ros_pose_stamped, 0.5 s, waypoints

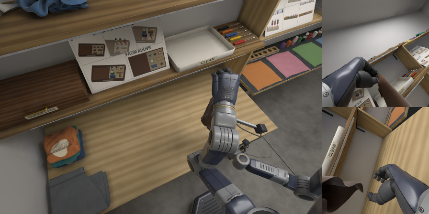R 517 -6 190, 83 54 11, 55 -77 -32, 45, tips 15 17 124, 21 77 125, 4 77 125, -12 77 121, -28 80 109. L 504 59 621, 71 -50 -50, -41 28 -87, 0, tips 15 -40 126, 21 -52 126, 6 -52 127, -13 -47 122, -28 -49 109. Base. Camera 222 429 1063, 50 -22 -84, -42 -91 -1
right_pose: {position: {x: 0.5175, y: -0.0059, z: 0.1898}, orientation: {x: -0.660, y: -0.083, z: -0.670, w: 0.329}}
right_gripper: {position: 0.0447}
right_thumb: {thumb_x: 0.0149, thumb_y: 0.0171, thumb_z: 0.1243}
right_index: {index_x: 0.0210, index_y: 0.0772, index_z: 0.1253}
right_middle: {middle_x: 0.0037, middle_y: 0.0766, middle_z: 0.1251}
right_ring: {ring_x: -0.0122, ring_y: 0.0773, ring_z: 0.1214}
right_little: {little_x: -0.0278, little_y: 0.0795, little_z: 0.1090}
left_pose: {position: {x: 0.5036, y: 0.0585, z: 0.6213}, orientation: {x: -0.400, y: 0.768, z: -0.445, w: 0.230}}
left_gripper: {position: 0.0000}
left_thumb: {thumb_x: 0.0155, thumb_y: -0.0400, thumb_z: 0.1258}
left_index: {index_x: 0.0212, index_y: -0.0524, index_z: 0.1262}
left_middle: {middle_x: 0.0058, middle_y: -0.0517, middle_z: 0.1272}
left_ring: {ring_x: -0.0127, ring_y: -0.0471, ring_z: 0.1220}
left_little: {little_x: -0.0279, little_y: -0.0488, little_z: 0.1092}
base: {forward: 0.0000, left: 0.0000, turn_left: 0.000}

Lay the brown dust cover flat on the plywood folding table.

right_pose: {position: {x: 0.5001, y: -0.0131, z: 0.2086}, orientation: {x: -0.611, y: 0.016, z: -0.709, w: 0.352}}
right_gripper: {position: 0.0456}
right_thumb: {thumb_x: 0.0145, thumb_y: 0.0164, thumb_z: 0.1245}
right_index: {index_x: 0.0216, index_y: 0.0772, index_z: 0.1261}
right_middle: {middle_x: 0.0036, middle_y: 0.0769, middle_z: 0.1254}
right_ring: {ring_x: -0.0121, ring_y: 0.0772, ring_z: 0.1211}
right_little: {little_x: -0.0277, little_y: 0.0797, little_z: 0.1090}
left_pose: {position: {x: 0.5039, y: 0.0579, z: 0.6211}, orientation: {x: -0.401, y: 0.769, z: -0.441, w: 0.230}}
left_thumb: {thumb_x: 0.0201, thumb_y: -0.0826, thumb_z: 0.1027}
left_index: {index_x: 0.0191, index_y: -0.0292, index_z: 0.1147}
left_middle: {middle_x: 0.0048, middle_y: -0.0369, middle_z: 0.1192}
left_ring: {ring_x: -0.0127, ring_y: -0.0470, ring_z: 0.1220}
left_little: {little_x: -0.0278, little_y: -0.0496, little_z: 0.1092}
base: {forward: -0.0001, left: 0.0001, turn_left: 0.000}
